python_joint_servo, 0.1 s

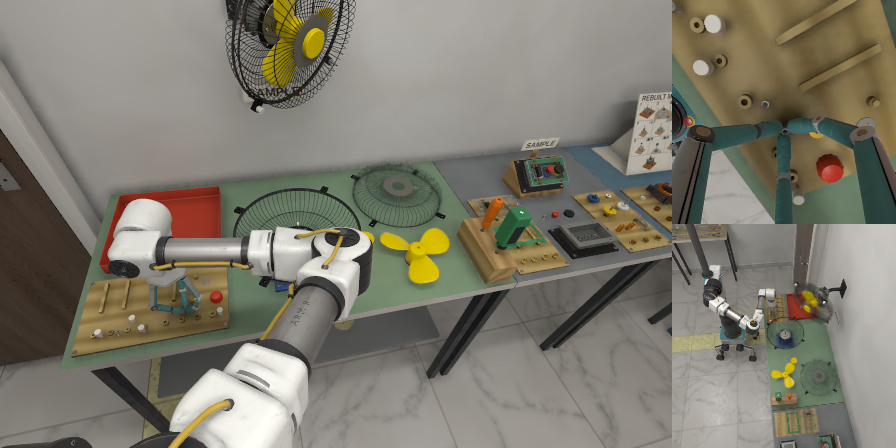R joints 76 32 -91 119 73 -89 137, 479 -32 828, 0 0 -100, 65 -76 0, 6, tips 0 -9 199, 9 5 199, -8 4 199. Torso joints 348. Base. Camera 9 -314 1601, 69 -10 -72, -9 -99 6
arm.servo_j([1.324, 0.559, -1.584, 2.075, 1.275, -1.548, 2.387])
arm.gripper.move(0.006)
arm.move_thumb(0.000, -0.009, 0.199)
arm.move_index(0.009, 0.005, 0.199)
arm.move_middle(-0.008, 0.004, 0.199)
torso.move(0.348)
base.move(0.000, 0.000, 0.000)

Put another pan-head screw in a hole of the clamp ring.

arm.servo_j([1.347, 0.564, -1.562, 2.086, 1.308, -1.570, 2.388])
arm.gripper.move(0.000)
arm.move_thumb(0.000, -0.005, 0.198)
arm.move_index(0.005, 0.003, 0.198)
arm.move_middle(-0.004, 0.002, 0.198)
